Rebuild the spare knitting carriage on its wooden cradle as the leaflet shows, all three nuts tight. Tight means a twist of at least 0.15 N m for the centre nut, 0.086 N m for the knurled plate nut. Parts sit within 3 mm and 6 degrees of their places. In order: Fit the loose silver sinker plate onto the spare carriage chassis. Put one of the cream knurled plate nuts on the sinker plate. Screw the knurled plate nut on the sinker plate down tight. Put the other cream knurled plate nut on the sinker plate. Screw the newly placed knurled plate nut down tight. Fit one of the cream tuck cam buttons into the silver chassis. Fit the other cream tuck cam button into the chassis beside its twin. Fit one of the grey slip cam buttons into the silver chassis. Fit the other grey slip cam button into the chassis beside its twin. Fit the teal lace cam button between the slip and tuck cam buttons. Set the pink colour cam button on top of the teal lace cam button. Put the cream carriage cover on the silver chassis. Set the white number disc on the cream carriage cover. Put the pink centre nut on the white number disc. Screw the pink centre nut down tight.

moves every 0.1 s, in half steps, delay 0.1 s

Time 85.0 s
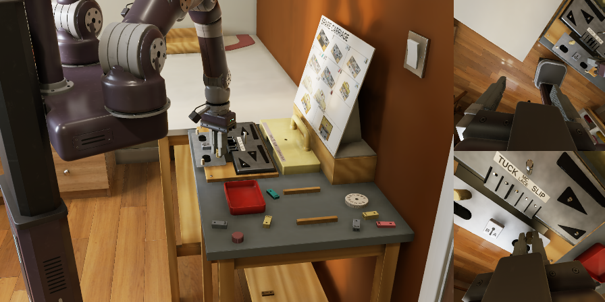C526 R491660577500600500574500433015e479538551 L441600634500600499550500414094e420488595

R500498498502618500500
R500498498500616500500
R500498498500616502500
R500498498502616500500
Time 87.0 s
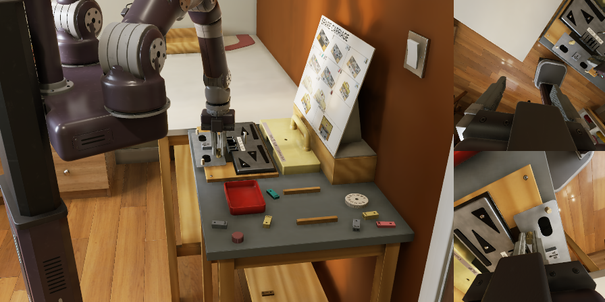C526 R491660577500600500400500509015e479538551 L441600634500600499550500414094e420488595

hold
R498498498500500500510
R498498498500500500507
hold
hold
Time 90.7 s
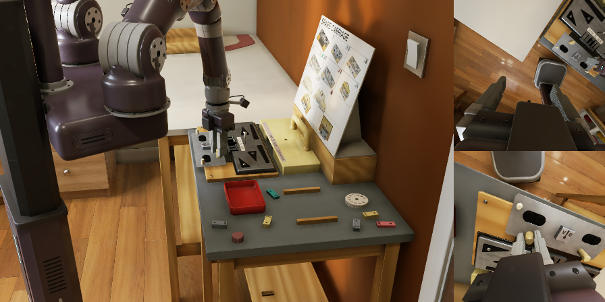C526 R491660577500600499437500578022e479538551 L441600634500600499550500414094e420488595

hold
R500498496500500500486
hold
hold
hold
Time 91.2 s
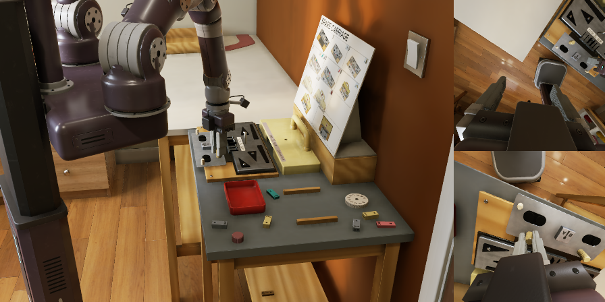C526 R491660577500600499437500578015e479538551 L441600634500600499550500414094e420488595

R500498498502508500500
R500498498502520500500
R500498498500548500500
R500498498500582500500
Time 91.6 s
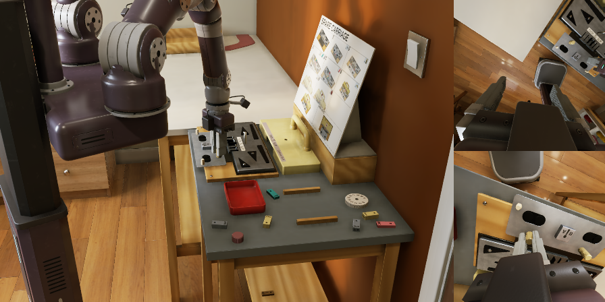C526 R491660577500600500443500582015e479538551 L441600634500600499550500414094e420488595

R500498498500606500500
R500498498500612500500
R500498498500614500500
R500498498500614500500
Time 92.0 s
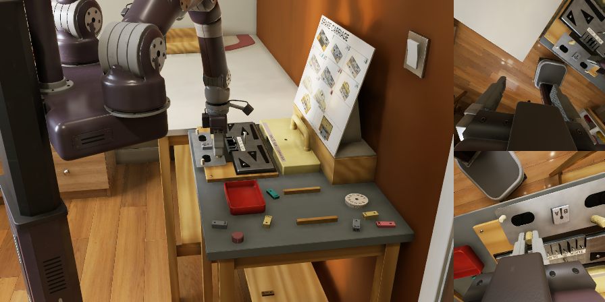C526 R491660577500600500507500600015e479538551 L441600634500600499550500414094e420488595

R500498498500614500500
R500498498502614500500
R500498498502614500500
R500498498500614500500
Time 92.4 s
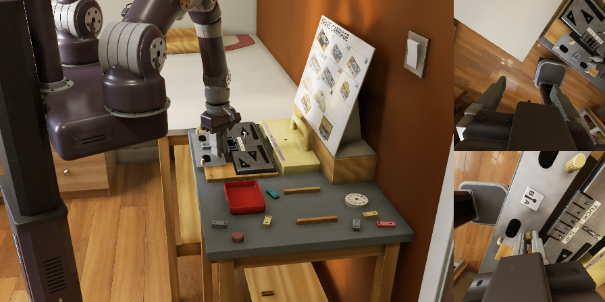C526 R491660577500600500578500562015e479538551 L441600634500600499550500414094e420488595

R500498498500614502500
R500498498500614500500
R500498498500614500500
R498498498502614500500
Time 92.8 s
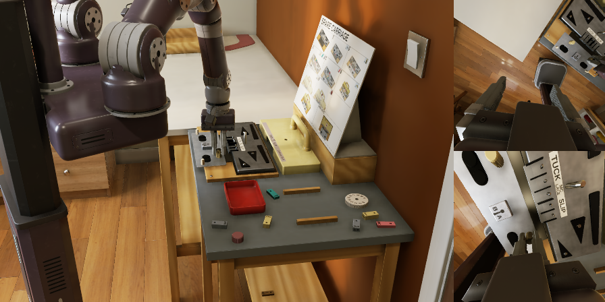C526 R491660577500600499599500484015e479538551 L441600634500600500550500414094e420488595

R498498498502614500500
R498498498502614500500
R498498498500614502500e505498506 Le500502502
R498498498502614502500
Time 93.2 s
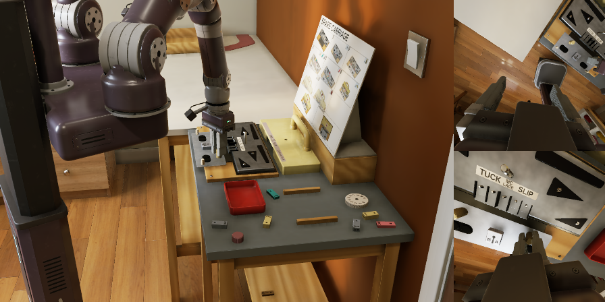C526 R491660577500600500556499417015e479538551 L441600634500600500550500414094e420488595

R498498498502614500500
R498498498502614500500
R498498498502614502500
R498498498502614502500
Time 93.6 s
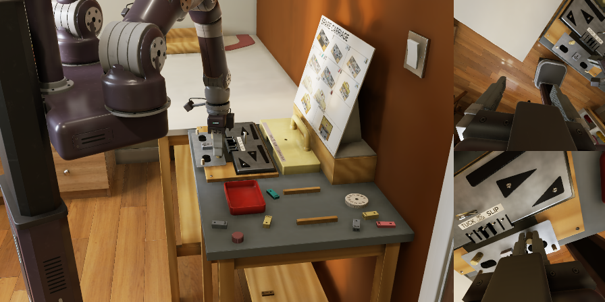C526 R491660577500600499477500403015e479538551 L441600634500600499550500414094e420488595

R498498498500614500500
R498498498500614500500
R500498498500602500500
R500498496500580500500
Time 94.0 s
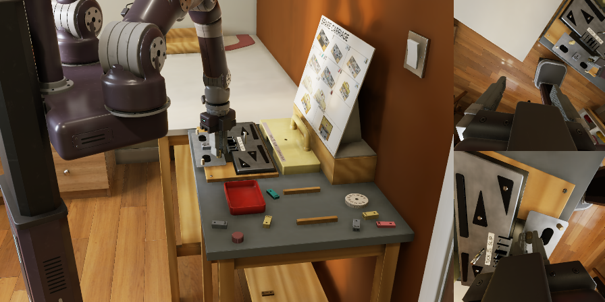C526 R491660577500600500413500451015e479538551 L441600634500600499550500414094e420488595

R500498496500554500500
R500498496502526500500
hold
R498498498500500500500
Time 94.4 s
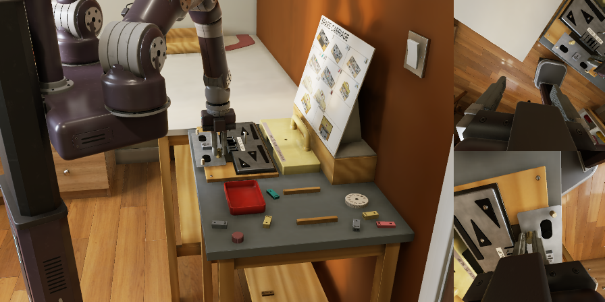C526 R491660577500600500401500490015e479538551 L441600634500600499550500414094e420488595

hold
hold
R500498498500512500500
R500498498500526500500
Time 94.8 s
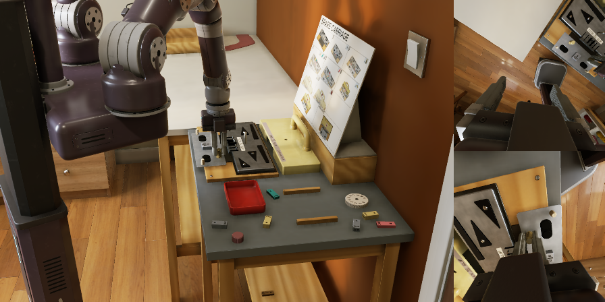C526 R491660577500600500400500490015e479538551 L441600634500600500550500414094e420488595

R500498498500526500500
R500498496500518500500
R500498496500510500500
hold
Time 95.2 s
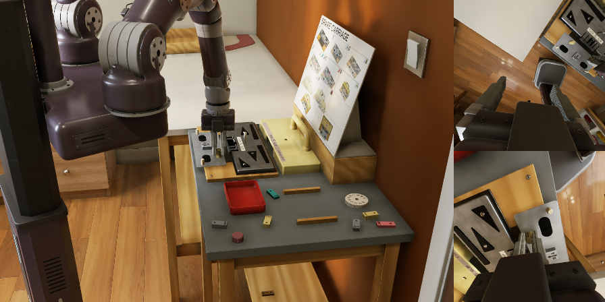C526 R491660577500600500400500506015e479538551 L441600634500600499550500414094e420488595

hold
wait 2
R498498498500500500510
R498498498500500500507
hold
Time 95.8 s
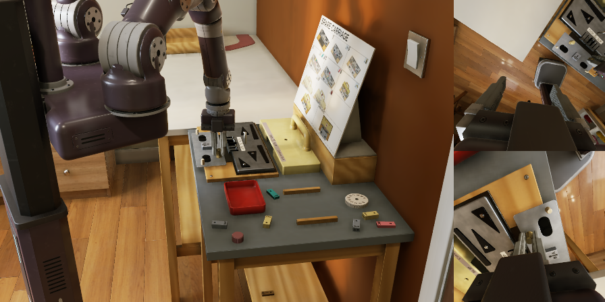C526 R491660577500600500400500507017e479538551 L441600634500600499550500414094e420488595

R500498498
R502488496
R501472494500498500500
R504462484500492500500
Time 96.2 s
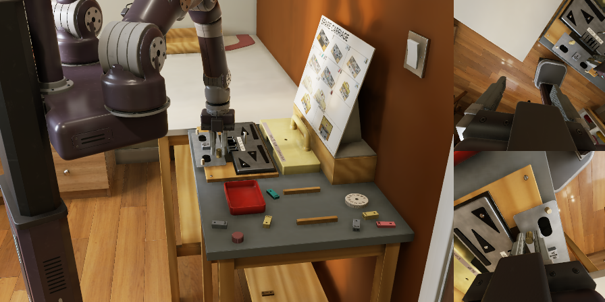C526 R491659577500600500400500507022e479537551 L441600634500600499550500414094e420488595

R511464467500486500500
R521472444500474500500
R530484419500462500500
R537494400500452500500
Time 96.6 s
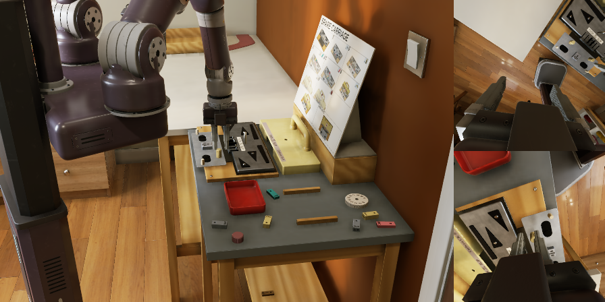C526 R493652571500600500400500497022e481529547 L441600634500600499550500414094e420488595

R541498386500446500500
R545498381500442498500
R545500379498440498500
R544500377498440500500
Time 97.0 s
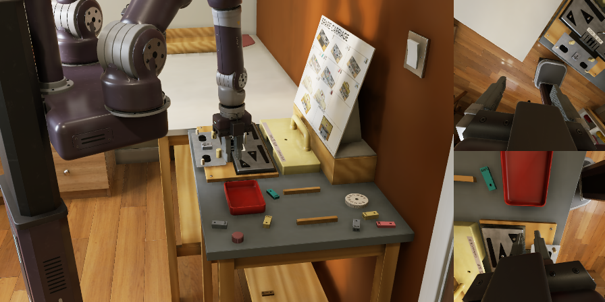C526 R501651549500600501408500460022e492525537 L441600634500600499550500414094e420488595

R544500377498442500500e574496429 Le500502500
R547500381498442500500e568498417
R549498383498442498500e559498406
R541500388500444498500e553500404
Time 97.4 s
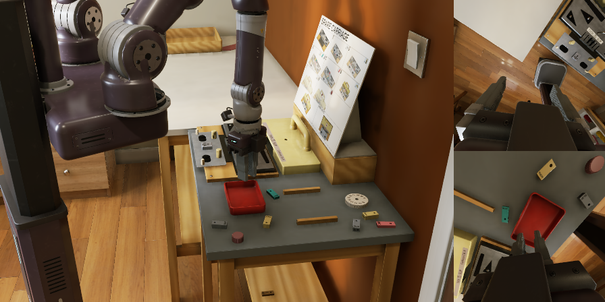C526 R511651521500600500437500422022e509523516 L441600634500600499550500414094e420488595

R536502398500450498500e546502411
R528506415498460500500e535508426
R524512435498468500500e527514445
R516518456498478498500e521520464
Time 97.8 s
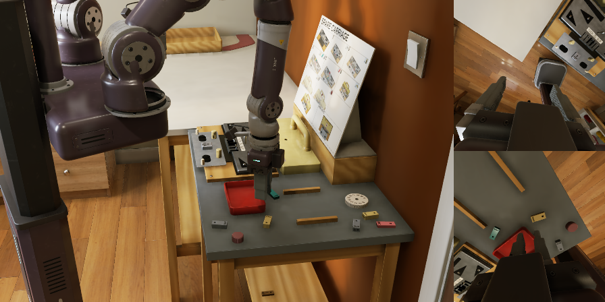C526 R518652501499600501466501406022e517525500 L441599634500600500550500414094e420489595

R510522477498490498500
R503516492498496498500
R500508498
R500502498500500500500
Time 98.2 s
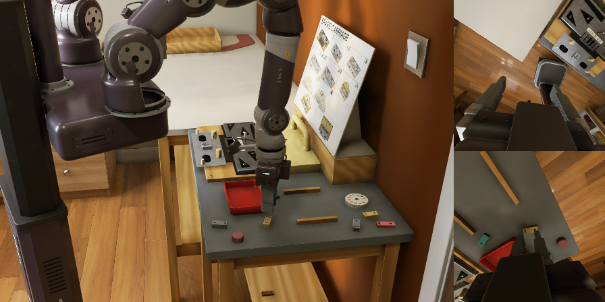C526 R519656497500600500473500404022e519528498 L441599634500600500550500414094e420489595

hold
hold
R498498500
hold
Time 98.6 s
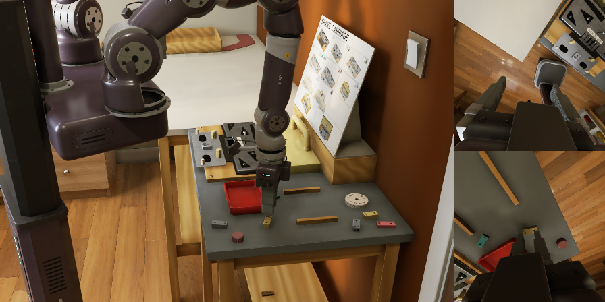C526 R519656497500600500473500404022e519528497 L441599634500600500550500414094e420489595

hold
hold
R498508498500500500523
R498518498
R496524498
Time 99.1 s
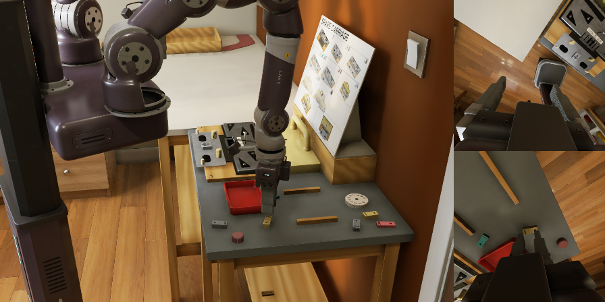C526 R519657497500600500473500404027e519529498 L441599634500600500550500414094e420489595

R496524498
R496524498
R498524498
R498522498
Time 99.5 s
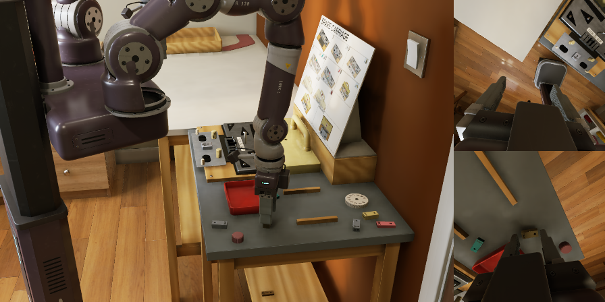C526 R519662497500600500473500404045e521534498 L441599634500600500550500414094e420489595

R498518498
R498510498
hold
hold
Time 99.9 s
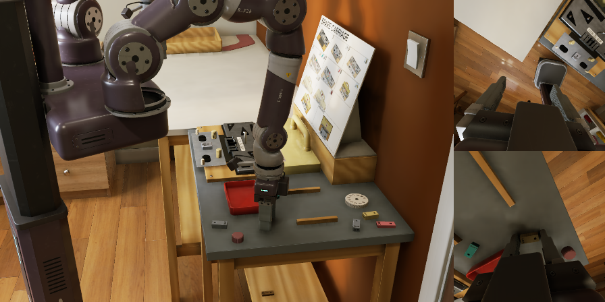C526 R518666497499600500473500404045e522538498 L441599634500600500550500414094e420489595

R500498500500500500482
hold
hold
R498498498
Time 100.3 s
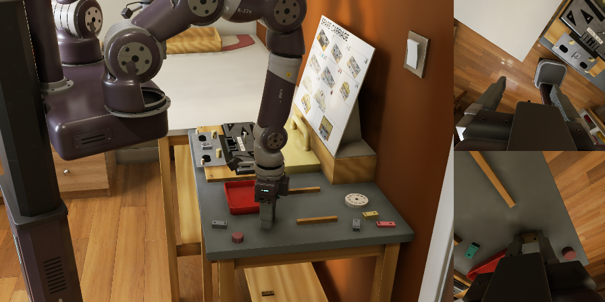C526 R519666497499600500473500404036e522538498 L441599634500600500550500414094e420489595

R498494498
R498478498
R498458500500498500500
R495442509500494500500
R494436521500488500500
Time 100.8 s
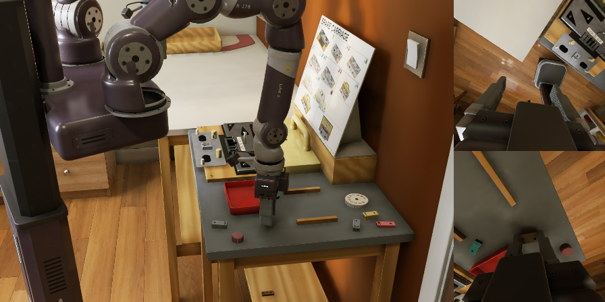C526 R519662497500600500474500403036e521534498 L441599634500600500550500414094e420489595

R490446539500480500500
R485462558500468500500
R482480584500454500500
R478492605500444502500
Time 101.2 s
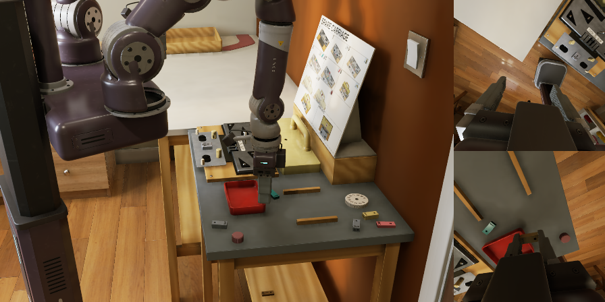C526 R517651505500600499488499401036e515523505 L441599634500600500550500414094e420489595

R475498619500436502500
R474498625502432500500
R474498627502430500500e437510576 Le500498500
R474498629500430500500
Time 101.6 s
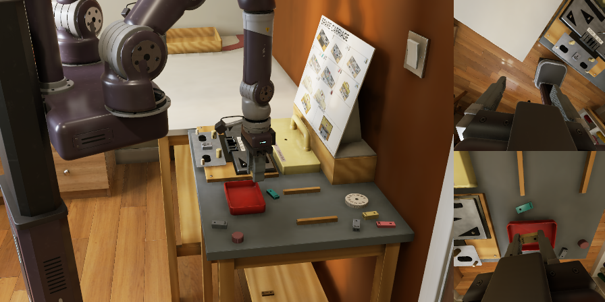C526 R512650532500600500537500407036e502523527 L441600634500600500550500414094e420488595

R472498629500430500500
R472498629502430500500
R472500629504430500500
R472500629502430502500
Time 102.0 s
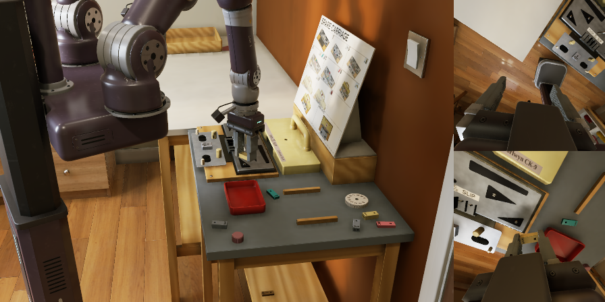C526 R508650555500600499573499432036e494526538 L441600634500600500550500414094e420488595

R472498627502430502500
R474498623502432500500
R477500613502438500500
R479504600502444500500
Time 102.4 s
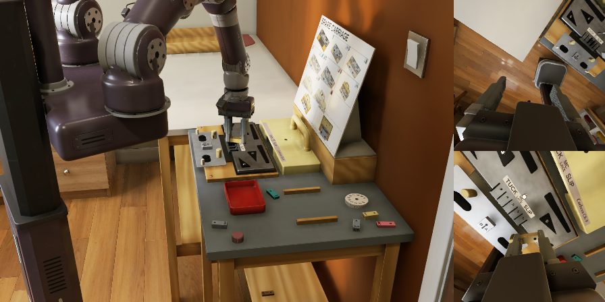C526 R503650582500600499597500475036e485534548 L441600634500600500550500414094e420488595

R483512578502456500500
R487520555502468500500
R495524529502482500500
R499524510
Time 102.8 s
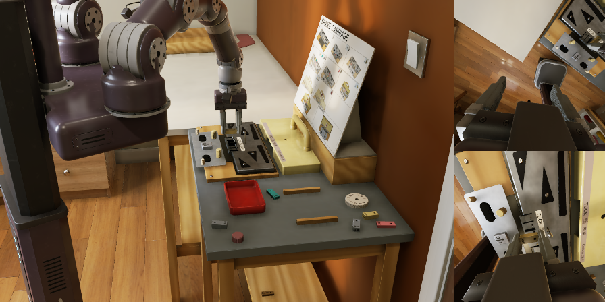C526 R500653599500600499600500508036e481545554 L441600634500600500550500414094e420488595

R500516502502498500500
hold
hold
hold
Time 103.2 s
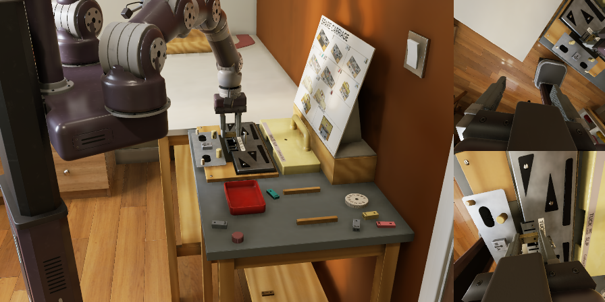C526 R500656601500600500599500511036e481550555 L441600634500600500550500414094e420488595

hold
R500504496
R498508496
R498508496
R500506496
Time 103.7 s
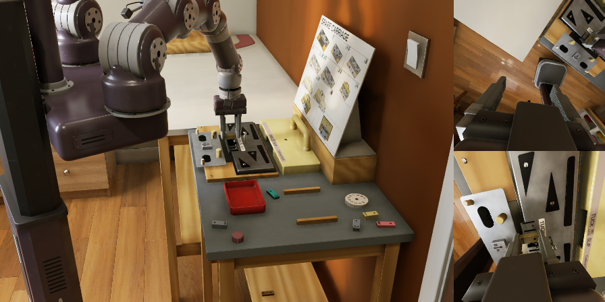C526 R500658601500600500599500511036e480551555 L441600634500600499550500414094e420488595

R500504496
R500502496
R499500494
R499500490
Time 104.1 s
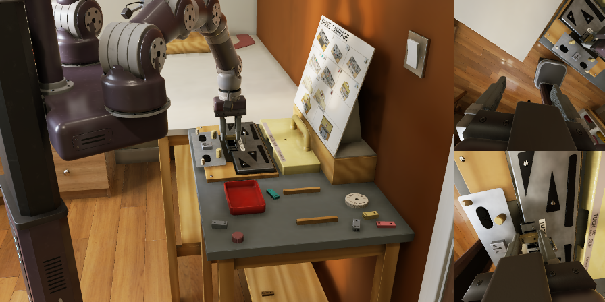C526 R500659600500600500599500511036e481551555 L441600634500600500550500414094e420488595

R501498492
R501498490
R503498492
hold
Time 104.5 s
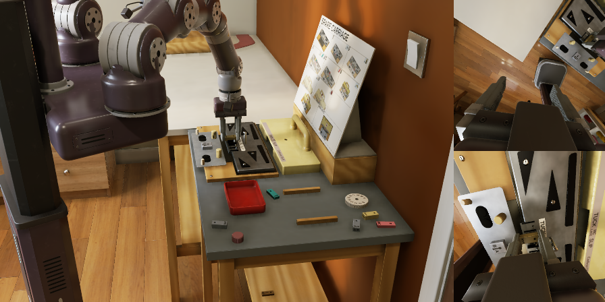C526 R500659600500600501599500511036e481551555 L441600635500600499550500414094e420488595

R499500492
R495500492
R495504492
R499506492
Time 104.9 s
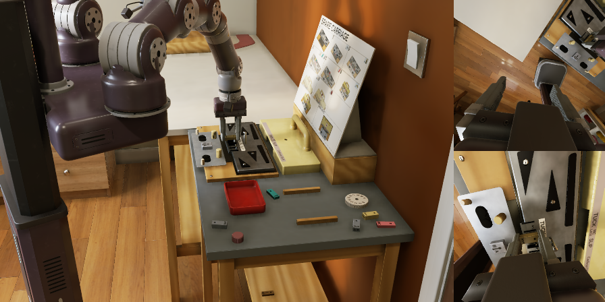C526 R500659600500600501599500511036e481551555 L441600634500600499550500414094e420488595

R499508494
R502508496
hold
R500502496
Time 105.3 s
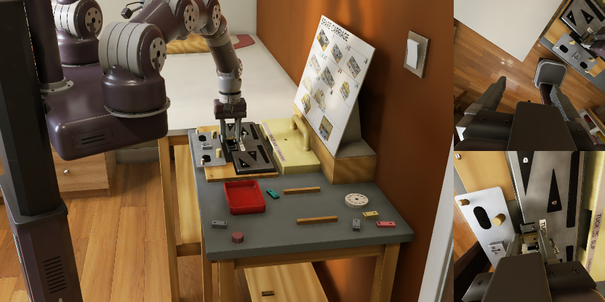C526 R500660600500600500599500511036e481553555 L441600634500600499550500414094e420488595

hold
hold
R500498496500500500510
R500498496500500500505
R500498496
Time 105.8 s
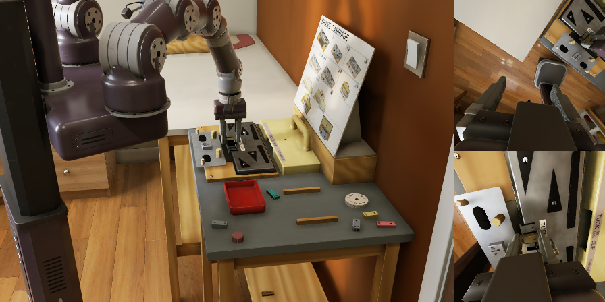C526 R500661600500600500599500511043e481553555 L441600634500600499550500414094e420488595

hold
R500494498
R500478496
R499462490
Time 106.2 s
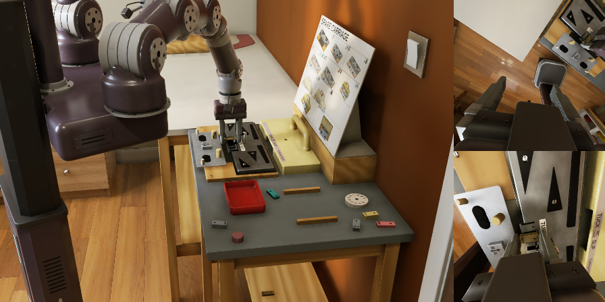C526 R500661600500600500599500511041e481553555 L441600634500600499550500414094e420488595

R502456474
R505462451
R509476423500498500500
R514488398
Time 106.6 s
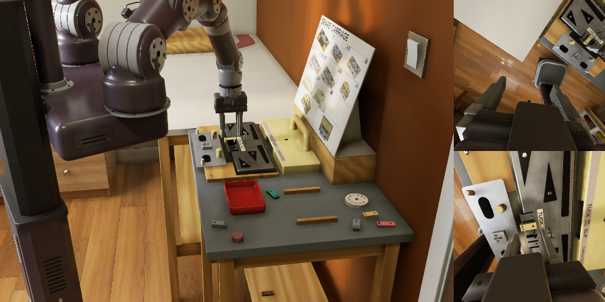C526 R500653595500600500599500511041e482542553 L441600634500600499550500414094e420488595

R527496383
R543498377498498500500
R561500382
R578500390498498500500
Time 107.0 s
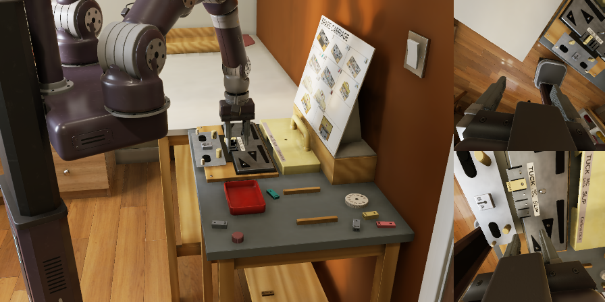C526 R505651572500600501599500512041e488532544 L441600634500600499550500414094e420488595

R591500401
R599498406498498500500
R604498412
R606500411498498498500
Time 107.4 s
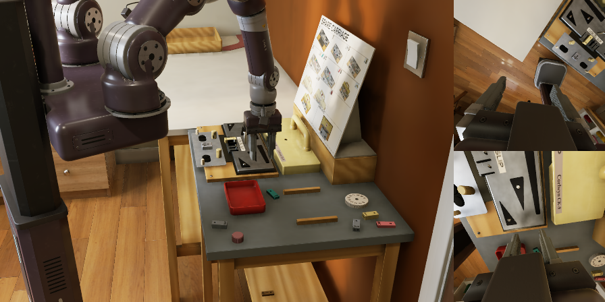C526 R523651552499600500599501514041e502530532 L441600634500600499550500414094e420488595

R606500411
R606498413500498498500
R606498413500498498500
R606498413
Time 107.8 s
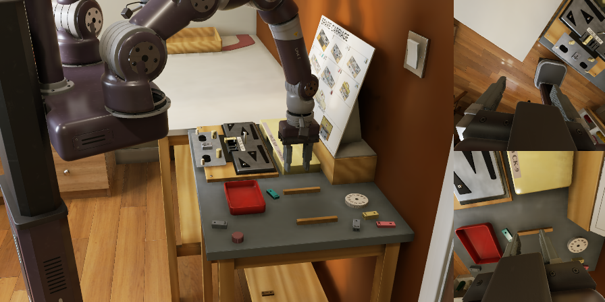C526 R544651534499600500599501515041e515532518 L441600634500600499550500414094e420488595

R604498414498498498500
R602498414
R597500420
R586502430500498498500
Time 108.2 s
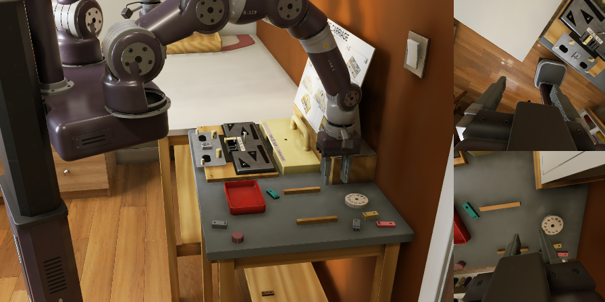C526 R565651516499600500599501516041e524539504 L441599634500600500550500414094e420488595

R569506441
R552512455
R532520473
R513522489
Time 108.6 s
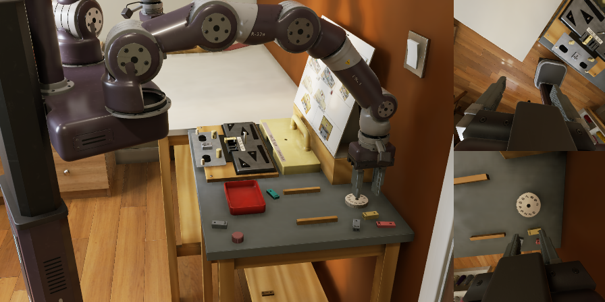C526 R580653504499600501598501517041e529549495 L441599634500600500550500414094e420488595

R504514496
hold
hold
hold
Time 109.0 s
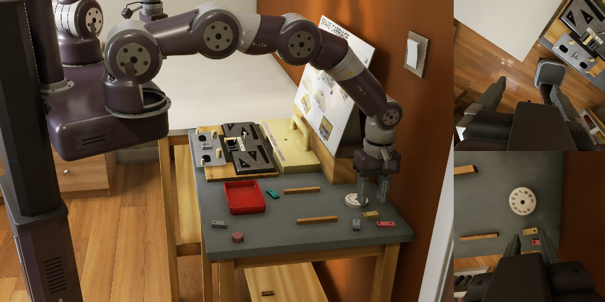C526 R582656502499600500598501517041e529553494 L441599634500600500550500414094e420488595

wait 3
R498496500
hold
hold
R498498500
hold
R498500500500500498505
